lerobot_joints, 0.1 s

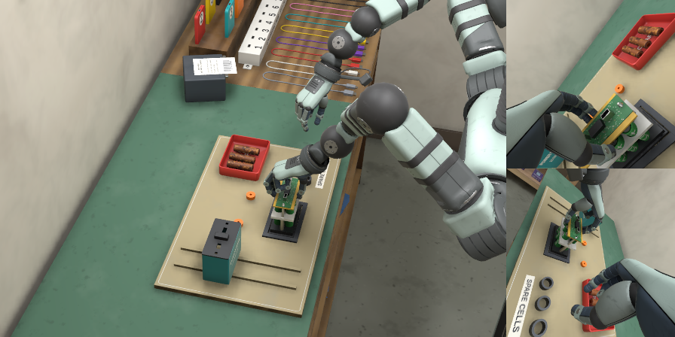R joints 148 48 26 118 22 -19 -75, 464 -197 998, -1 0 -100, 58 81 0, 13, tips 12 22 104, 13 57 106, 6 37 62, -8 34 55. L joints 134 -6 49 112 50 8 23, 483 1 953, 2 2 -100, -100 -2 -2, 42, tips 13 -10 105, 20 -64 105, 5 -64 105, -8 -37 47. Torso joints 721. Base. Camera 265 1357 2236, 16 -73 -66, -97 -23 2
{"right_j1.pos": 147.8, "right_j2.pos": 48.3, "right_j3.pos": 25.8, "right_j4.pos": 117.7, "right_j5.pos": 21.6, "right_j6.pos": -18.8, "right_j7.pos": -74.6, "right_grip.pos": 16, "right_thumb_x.pos": 12.5, "right_thumb_y.pos": 21.5, "right_thumb_z.pos": 104.2, "right_index_x.pos": 12.9, "right_index_y.pos": 56.9, "right_index_z.pos": 105.5, "right_middle_x.pos": 5.6, "right_middle_y.pos": 36.8, "right_middle_z.pos": 62.1, "right_ring_x.pos": -8.2, "right_ring_y.pos": 33.8, "right_ring_z.pos": 55.0, "left_j1.pos": 134.0, "left_j2.pos": -5.9, "left_j3.pos": 48.8, "left_j4.pos": 111.5, "left_j5.pos": 50.2, "left_j6.pos": 8.4, "left_j7.pos": 22.8, "left_grip.pos": 52, "left_thumb_x.pos": 12.8, "left_thumb_y.pos": -9.7, "left_thumb_z.pos": 104.5, "left_index_x.pos": 19.9, "left_index_y.pos": -63.7, "left_index_z.pos": 104.9, "left_middle_x.pos": 5.2, "left_middle_y.pos": -63.9, "left_middle_z.pos": 105.4, "left_ring_x.pos": -8.5, "left_ring_y.pos": -36.6, "left_ring_z.pos": 47.2, "t1.pos": 721.2, "forward.pos": 0.0, "left.pos": 0.0, "turn_left.pos": 0.0}

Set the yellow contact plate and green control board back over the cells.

{"right_j1.pos": 147.8, "right_j2.pos": 48.3, "right_j3.pos": 25.8, "right_j4.pos": 117.7, "right_j5.pos": 21.6, "right_j6.pos": -18.8, "right_j7.pos": -74.6, "right_grip.pos": 15, "right_thumb_x.pos": 12.6, "right_thumb_y.pos": 21.8, "right_thumb_z.pos": 104.3, "right_index_x.pos": 12.9, "right_index_y.pos": 56.8, "right_index_z.pos": 105.5, "right_middle_x.pos": 5.5, "right_middle_y.pos": 36.1, "right_middle_z.pos": 61.7, "right_ring_x.pos": -8.2, "right_ring_y.pos": 33.8, "right_ring_z.pos": 55.1, "left_j1.pos": 133.8, "left_j2.pos": -6.0, "left_j3.pos": 48.7, "left_j4.pos": 111.4, "left_j5.pos": 50.2, "left_j6.pos": 8.4, "left_j7.pos": 22.8, "left_grip.pos": 34, "left_thumb_x.pos": 12.8, "left_thumb_y.pos": -21.7, "left_thumb_z.pos": 103.4, "left_index_x.pos": 19.3, "left_index_y.pos": -58.3, "left_index_z.pos": 104.1, "left_middle_x.pos": 5.0, "left_middle_y.pos": -58.4, "left_middle_z.pos": 104.0, "left_ring_x.pos": -8.4, "left_ring_y.pos": -36.3, "left_ring_z.pos": 47.4, "t1.pos": 721.2, "forward.pos": -0.2, "left.pos": -0.1, "turn_left.pos": 0.0}
